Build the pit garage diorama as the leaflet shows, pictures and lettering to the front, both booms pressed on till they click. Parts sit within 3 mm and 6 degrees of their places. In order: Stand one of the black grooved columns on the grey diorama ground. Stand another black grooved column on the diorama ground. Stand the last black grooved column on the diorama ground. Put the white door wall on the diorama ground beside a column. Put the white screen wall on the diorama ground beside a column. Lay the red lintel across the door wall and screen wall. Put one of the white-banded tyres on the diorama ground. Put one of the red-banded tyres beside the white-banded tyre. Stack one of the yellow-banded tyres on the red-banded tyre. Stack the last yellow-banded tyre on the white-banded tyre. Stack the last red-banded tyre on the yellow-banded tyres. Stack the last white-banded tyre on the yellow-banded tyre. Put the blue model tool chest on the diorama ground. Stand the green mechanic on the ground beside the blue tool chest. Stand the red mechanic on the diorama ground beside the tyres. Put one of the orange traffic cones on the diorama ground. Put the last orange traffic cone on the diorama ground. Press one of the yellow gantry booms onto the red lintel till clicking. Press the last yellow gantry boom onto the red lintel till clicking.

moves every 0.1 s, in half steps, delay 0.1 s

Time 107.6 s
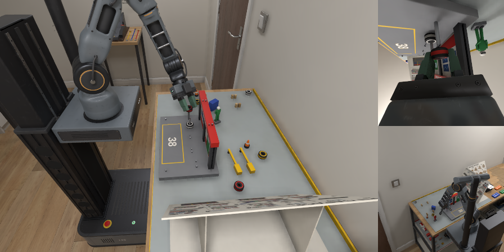C542 R504627417537577448581500558032e449513426

R500500500
R499502503
R499506503
R500508500
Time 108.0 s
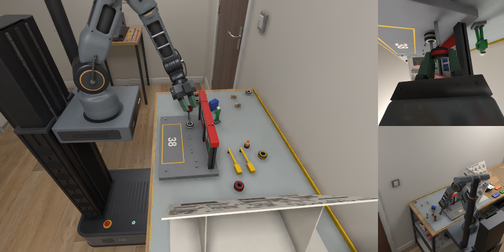C542 R503627417538576448582499558032e449513427

R500510500
R500510500
R500510500
R500508500
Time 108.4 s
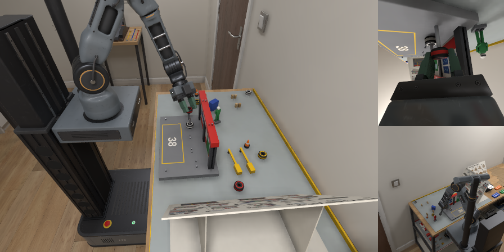C542 R503629418538576448582500558032e451514427

R500508500
R500506500
R500504500
hold
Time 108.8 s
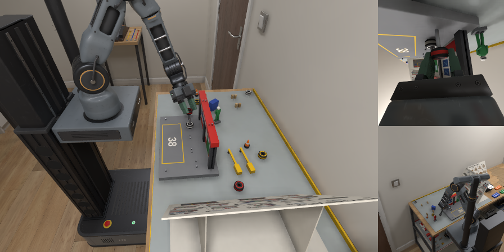C542 R503631418538576448582500558032e452515428

hold
R500518500
R500534500
R500538500
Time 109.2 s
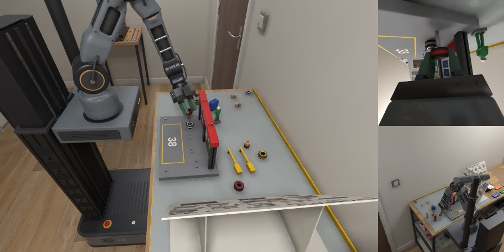C542 R503632418538576448582499558032e454516429

R500532500
R500522500
R500514500
R500508500
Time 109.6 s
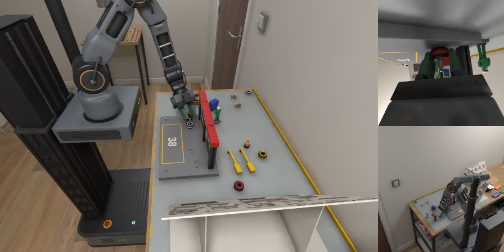C542 R503639418538576447582500558032e459521432

hold
hold
R500500500
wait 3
R500500500500500500513
hold
hold
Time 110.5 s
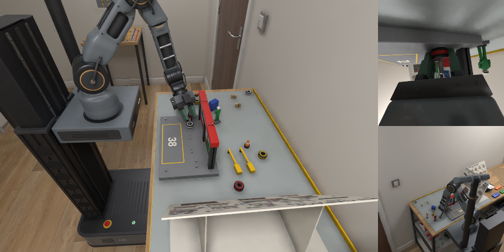C542 R503640418538576448582500558032e460522432

hold
hold
hold
R497494504
R490480515
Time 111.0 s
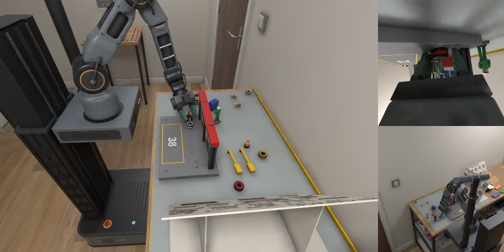C542 R503640418538576448582500558045e460522432

R485466531503508501500
R484458554504530500500
R490460574507550501500
R501474589510566501500
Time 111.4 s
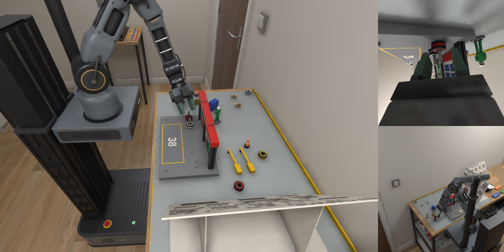C542 R501633425533577445587498550045e454518433

R513490591513576502500
R525506587514580501500
R535522581514580501500
R545534573513578502500
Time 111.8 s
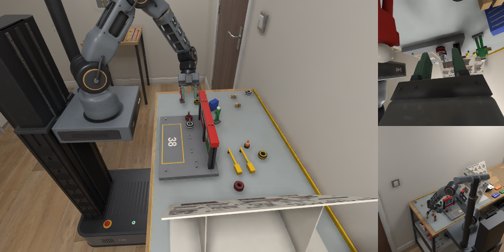C542 R503630444502582443600496498045e458524440

R546540566512570500500
R536536553509552500500
R521524539504532500500
R510512518503516501500
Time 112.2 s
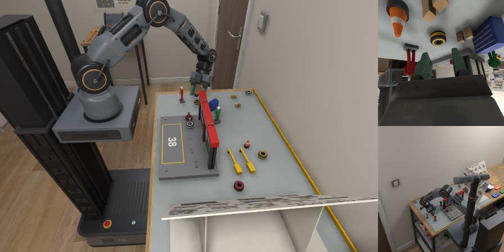C542 R512638458476586456587499451045e470539445

hold
hold
hold
R496514493
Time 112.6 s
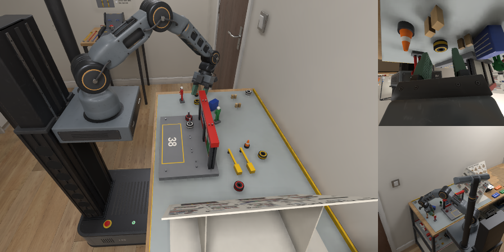C542 R513639460472587458583500445045e471542446

R493524488
R492526486
R494520489
R495516491
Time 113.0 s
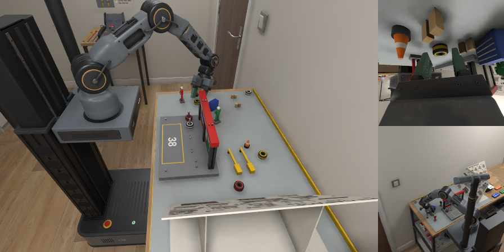C542 R512643458472587458583500445045e472543446

R497512495
R498506496
R499502498
R500500500
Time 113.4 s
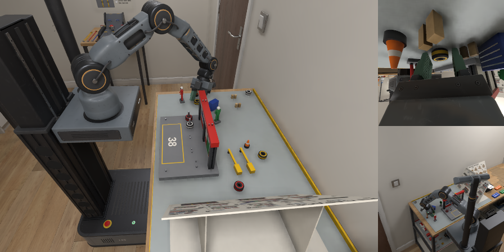C542 R511646457472587458583500445045e473544445

hold
R500500500499500498460
R500500500499500498460
R500500500500500500460
R500500500501500502460
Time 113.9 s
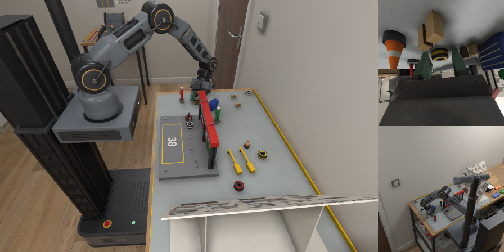C542 R511646457473587458583499444042e472544446

R500500500500500500467
hold
R500498500
R496486497500496500500
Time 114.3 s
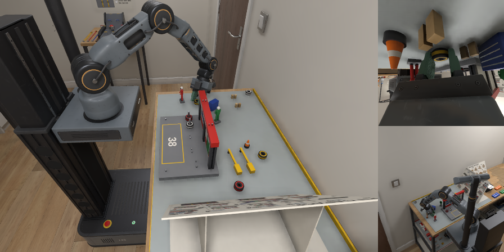C542 R511646457473587458583499444032e472544446

R491470491500492500500
R475452480500478500500
R461438467500462500500
R452426454500444500500
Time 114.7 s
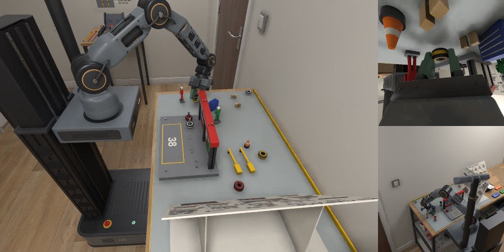C542 R509640455477587456588499452032e469537444

R449420446498430501500
R457424439498426501500
R468436433498428501500
R486460430498434501500
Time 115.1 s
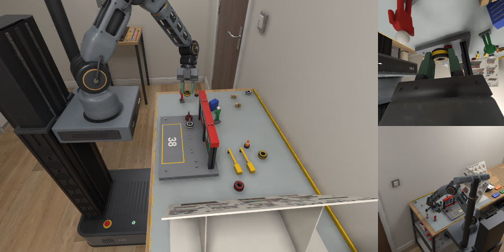C542 R499624444500587451600499498032e452518435

R505484426498440501500
R521516422498444501500
R528538423499448498500
R526542440500466500500
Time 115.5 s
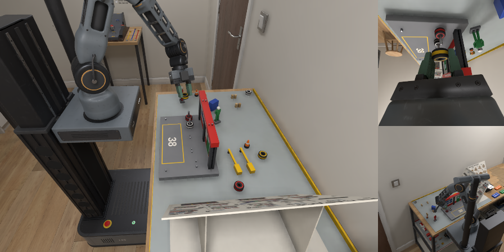C542 R499620428522587455590500544032e442509425

R521536463500484500500
R514520483
R504506495
hold
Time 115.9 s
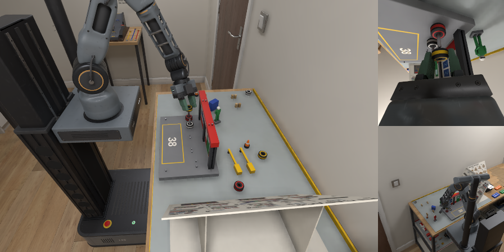C542 R503627419529587460581500558032e447511422

hold
hold
R500504500
R498508501
R499510503
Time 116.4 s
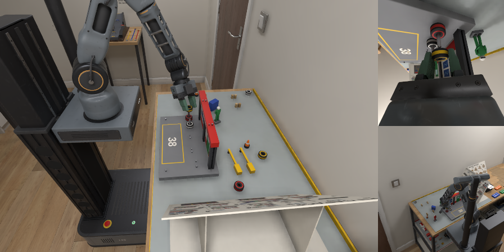C542 R503628418529587460581499558032e448511422

R500510500
R500508500
R500510500
R500510500
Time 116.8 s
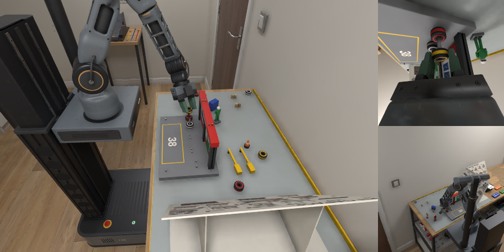C542 R503630419529587460581499558032e449512423

R500508500
R500504500
hold
hold
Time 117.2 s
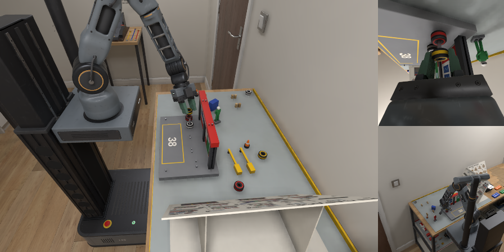C542 R503631419529587460581499558032e451513424

R500514500
R500526500
R502526499
R500516500
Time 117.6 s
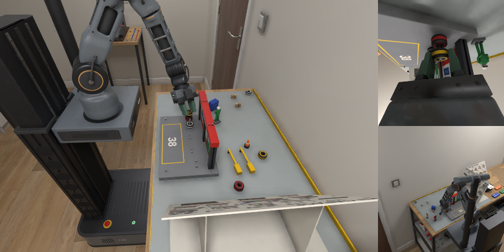C542 R503634419529587460581500558032e453515425

R500508500
hold
hold
R500502500500500500513
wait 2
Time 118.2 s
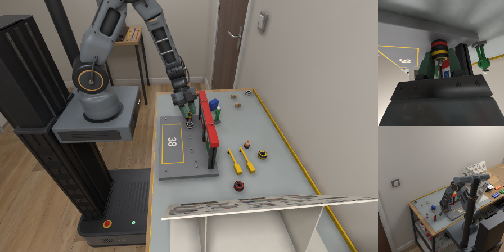C542 R503636419529587460581499558032e455516426

hold
hold
hold
R497490504
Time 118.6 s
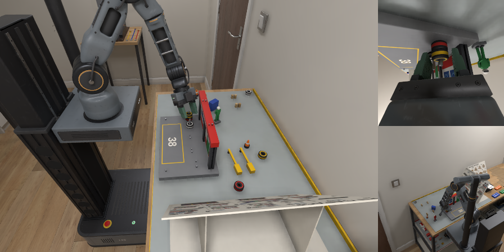C542 R503637419529587460581499558045e455516426

R491474512
R485452515504504495500
R483432511508510486500
R488418495513522479500
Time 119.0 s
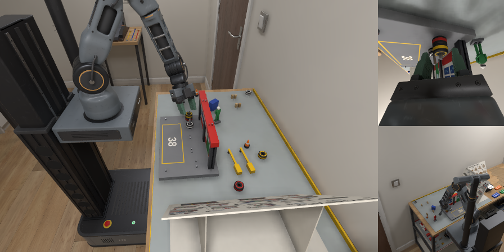C542 R501631421530587460582498557045e449513425

R494408473518536474500
R513408457521550472500
R531416449524558473500
R556430453525560475500
